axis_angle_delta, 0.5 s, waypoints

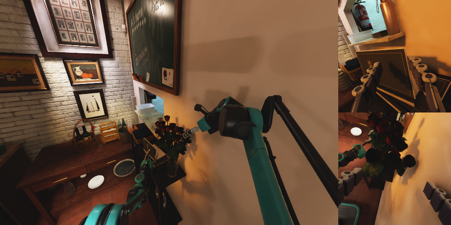R 431 -420 1480, 68 -5 -73, 2 -100 9, 116. L 766 -309 1132, 76 -65 2, -65 -76 -6, 54. Camera 54 -49 1801, 80 -47 -38, -50 -86 0

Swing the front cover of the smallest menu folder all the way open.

right position: 0.0 0.0 0.0; rotation: -0.84 -0.53 -0.15 0.1
left position: -2.2 5.4 -3.4; rotation: -0.71 0.70 0.02 24.4
